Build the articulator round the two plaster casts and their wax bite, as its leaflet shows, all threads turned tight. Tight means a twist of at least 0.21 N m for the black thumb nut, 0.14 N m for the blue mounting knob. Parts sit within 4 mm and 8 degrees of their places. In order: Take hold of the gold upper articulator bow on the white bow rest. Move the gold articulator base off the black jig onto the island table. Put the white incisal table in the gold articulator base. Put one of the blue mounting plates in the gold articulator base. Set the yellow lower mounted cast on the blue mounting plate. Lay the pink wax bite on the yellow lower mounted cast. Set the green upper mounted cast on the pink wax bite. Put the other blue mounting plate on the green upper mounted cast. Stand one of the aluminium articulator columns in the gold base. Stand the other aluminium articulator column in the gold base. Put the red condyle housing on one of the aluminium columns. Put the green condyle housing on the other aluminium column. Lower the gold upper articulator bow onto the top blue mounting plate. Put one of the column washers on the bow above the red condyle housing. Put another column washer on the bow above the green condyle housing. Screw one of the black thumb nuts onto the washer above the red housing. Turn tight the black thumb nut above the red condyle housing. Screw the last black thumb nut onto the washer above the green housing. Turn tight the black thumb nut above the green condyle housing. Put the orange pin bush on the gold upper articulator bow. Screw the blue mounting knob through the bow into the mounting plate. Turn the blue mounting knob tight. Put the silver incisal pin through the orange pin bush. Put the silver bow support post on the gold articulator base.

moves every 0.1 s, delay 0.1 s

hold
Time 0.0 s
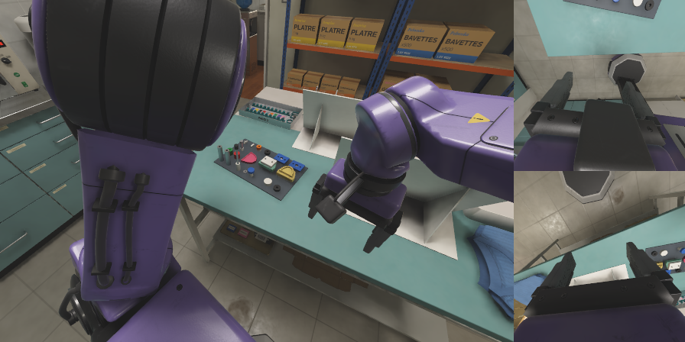C545 R537586296500600500422500562094e576516223 L461578362500600500578500438094e485512282 E539545

Le495497499
L500500500e486494497
Le480491496
hold
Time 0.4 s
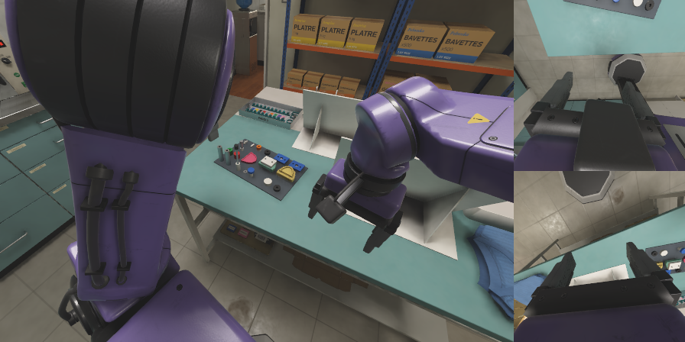C545 R537586296500600500422500562094e576516223 L461578362500600500578500438094e481510281 E539545

hold
hold
hold
B500500499
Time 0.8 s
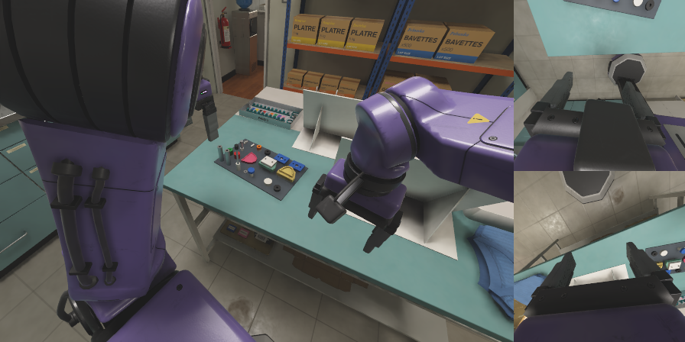C545 R537586296500600500422500562094e576516223 L461578362500600500578500438094e479510281 E539545

B502500494
B504500487
B506500478
L503500501 B508500469
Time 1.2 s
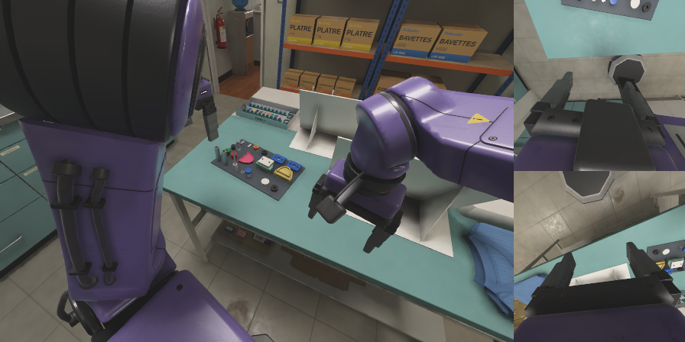C545 R537586296500600500422500562094e576516224 L461578362500600500578500438094e480510281 E539545

R502500500 B511500460
B513499453
B515499446
R501500499 B516499440
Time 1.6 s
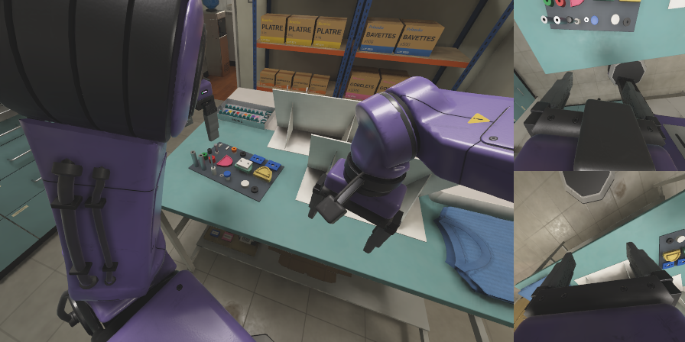C545 R537586296500600500422500562094e576516223 L461578362500600500578500438094e480510281 E539545

R501500499 B518499435
B520499429
L502499499 B522498424
L502500500 B522498419
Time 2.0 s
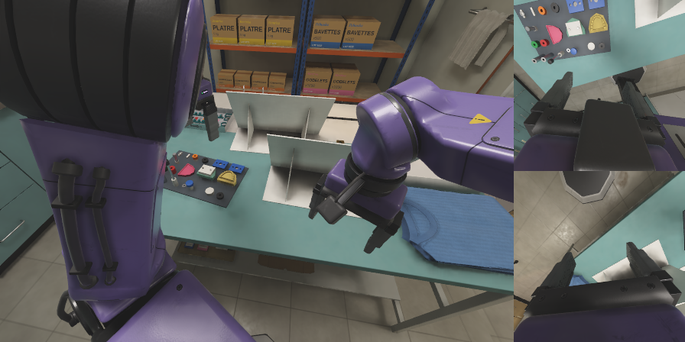C545 R537586296500600500422500562094e576516223 L461578362500600500578500438094e480510281 E539545

B523498416
B524498415
L500499499 B525498413
B525498411
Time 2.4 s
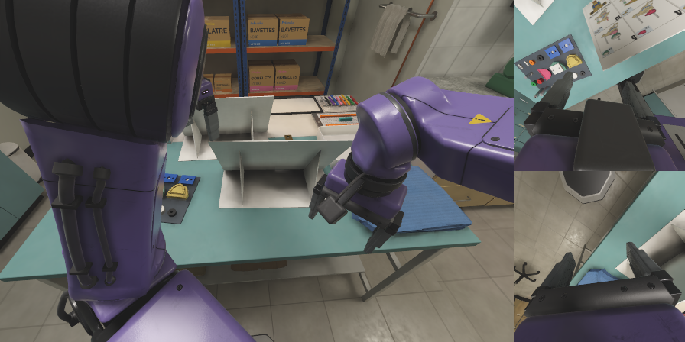C545 R537586296500600500422500562094e576516223 L462578362500600500578500438094e480510281 E539545

B524498410
R501500499 B524498411
B524498413
B524498415
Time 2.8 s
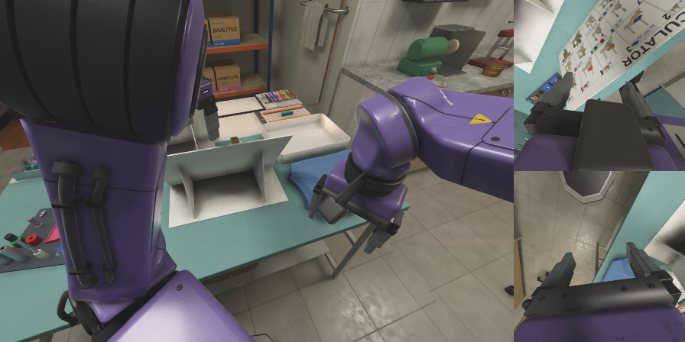C545 R537586296500600500422500562094e576516223 L462578362500600500578500438094e479510281 E539545

B523498418
B522498422
B520498427
B519498432
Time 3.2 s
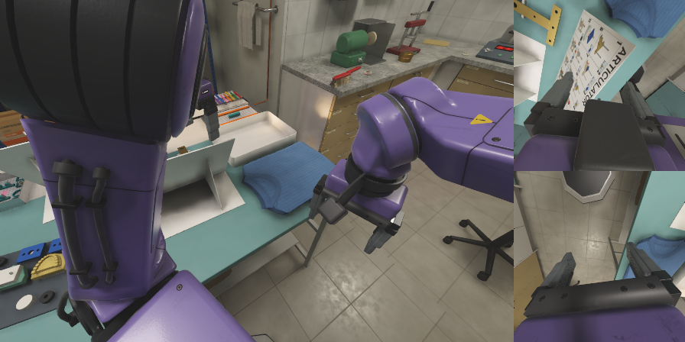C546 R537586296500600500422500562094e576516223 L462578362500600500578500438094e479510281 E539545

B517498438
B516499444
R499500500 L499500499 B514499451
B512499458
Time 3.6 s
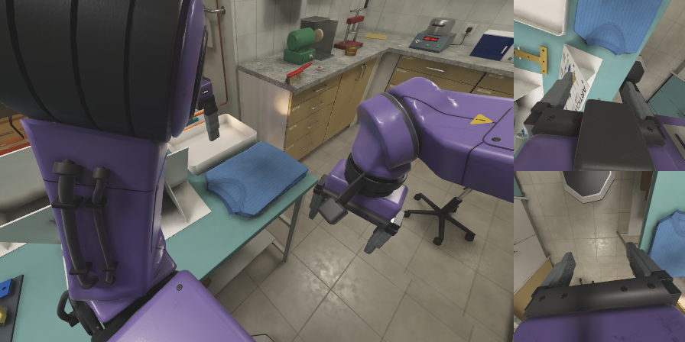C545 R537586296500600500422500562094e576516223 L462578362500600500578500438094e479510281 E539545

B509499466
B507499474
L498499499 B505499482
R499499500 B502499490
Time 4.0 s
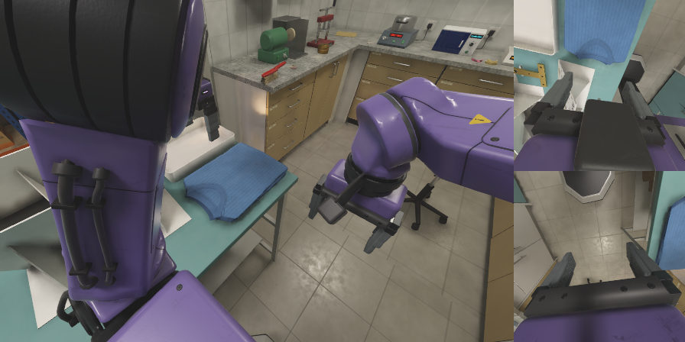C545 R537586296500600500422500562094e576516223 L461578362500600500578500438094e479510281 E539545

L498500500
R498499500
hold
hold
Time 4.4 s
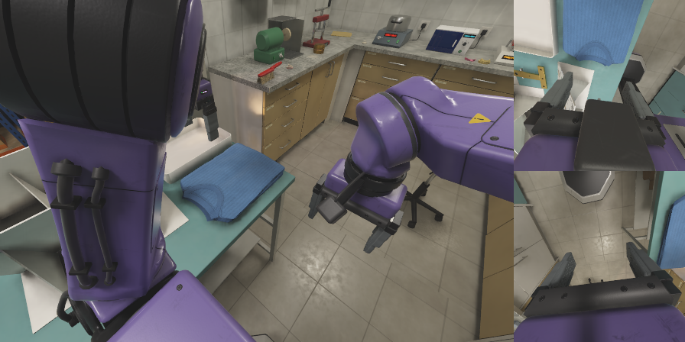C545 R537586296500600500422500562094e576516223 L461578362500600500578500438094e480510281 E539545

hold
L490502504500497500460 B500500500
L477505509500492500460
L458509516500485500463
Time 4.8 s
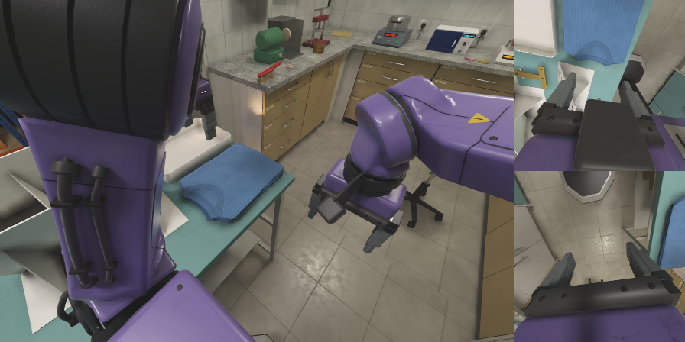C545 R537586296500600500422500562094e575516224 L458578363500600500580500440054e478510283 E539545

L445512521500478500500e491506536
L436513525500472500500e491510544
L432514526500468501500e487513548
L431514526501465501500e478514547
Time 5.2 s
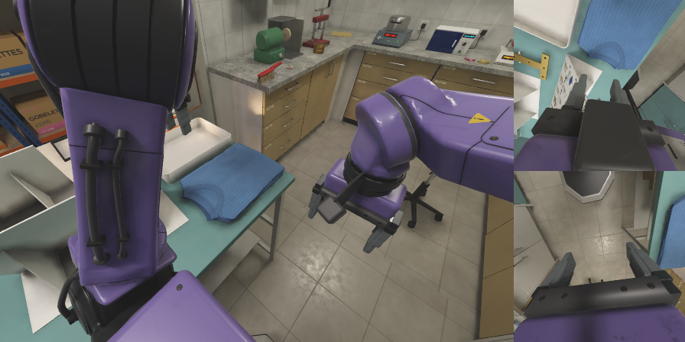C545 R537586296500600500422500562094e576516223 L439582370501600499594499466046e474512296 E539545

L430516525501463501500e472516546
L429518523501461501500e468518544
L429521520501460501500e465521543
L430525516501460501500e464523539
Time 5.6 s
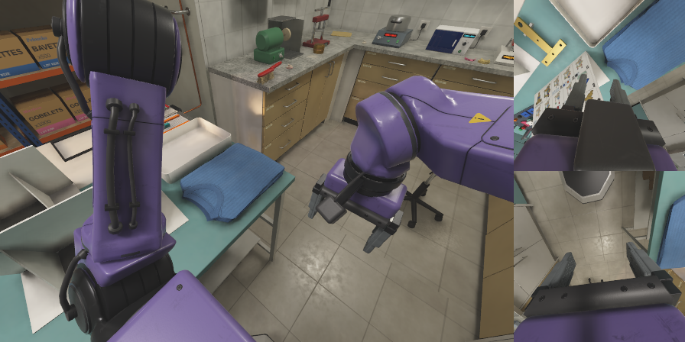C545 R537586296500600500422500562094e576516223 L415588378501600499600499510046e463518311 E539545

L432529512501461501500
L434534505501463501500
L436538499501465501500
L439543492501467501500
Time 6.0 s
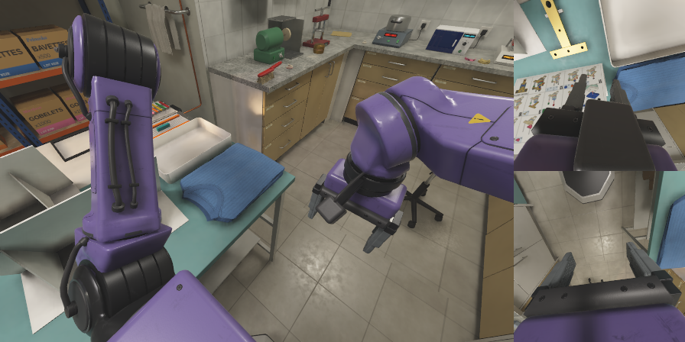C545 R537586296500600500422500562094e576516223 L392599380501600500586500551046e450526322 E539545

L443547487500470501500
L447552485500477501500
L453556485501485501500
L461560486
